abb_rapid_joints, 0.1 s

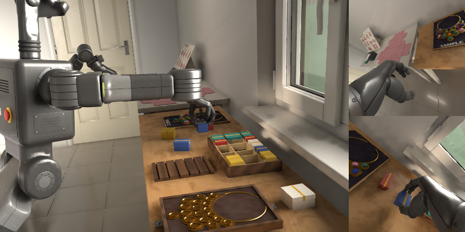R joints 94 37 -93 94 49 -86 95, 605 -208 62, 0 0 -100, 83 -56 0, 38, tips 15 20 124, 23 73 125, 7 73 125, -10 40 60, -21 39 54. L joints 55 47 -19 115 49 -102 32, 517 302 172, 0 0 -100, -100 0 0, 47, tips 15 -16 125, 24 -78 125, 6 -78 126, -10 -40 66, -22 -39 59. Torso joints 191. Base. Camera -340 -1070 466, 65 71 -28, 72 -69 -8
T_ROB_R: MoveAbsJ [93.9,36.9,-93.0,93.6,48.5,-86.1,94.7], vmax, fine, tool0;
T_ROB_R: g_MoveTo 37.8;
T_ROB_R: Set_thumb [15.3,20.2,124.4];
T_ROB_R: Set_index [23.3,73.1,125.2];
T_ROB_R: Set_middle [6.6,72.8,124.9];
T_ROB_R: Set_ring [-9.9,40.0,59.8];
T_ROB_R: Set_little [-20.6,39.0,54.2];
T_ROB_L: MoveAbsJ [55.1,47.2,-19.0,115.2,48.8,-102.2,31.6], vmax, fine, tool0;
T_ROB_L: g_MoveTo 47.3;
T_ROB_L: Set_thumb [14.9,-15.8,124.7];
T_ROB_L: Set_index [23.9,-78.0,125.5];
T_ROB_L: Set_middle [5.8,-78.2,125.8];
T_ROB_L: Set_ring [-9.6,-40.5,65.6];
T_ROB_L: Set_little [-21.5,-39.5,59.1];
Set_torso [190.9];
Set_base [0.0,0.0,0.0];

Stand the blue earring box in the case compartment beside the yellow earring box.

T_ROB_R: MoveAbsJ [96.8,44.7,-90.9,100.7,51.1,-88.7,91.9], vmax, fine, tool0;
T_ROB_R: g_MoveTo 22.7;
T_ROB_R: Set_thumb [16.0,28.6,123.1];
T_ROB_R: Set_index [23.3,69.8,124.6];
T_ROB_R: Set_middle [6.5,69.5,124.0];
T_ROB_R: Set_ring [-10.0,40.6,58.3];
T_ROB_R: Set_little [-20.6,39.0,52.8];
T_ROB_L: MoveAbsJ [55.0,47.2,-19.0,115.2,48.8,-102.2,31.6], vmax, fine, tool0;
T_ROB_L: Set_thumb [14.9,-15.9,124.7];
T_ROB_L: Set_index [23.8,-78.2,125.5];
T_ROB_L: Set_ring [-9.6,-40.5,65.7];
T_ROB_L: Set_little [-21.3,-39.1,58.3];
Set_base [0.0,-0.1,0.0];
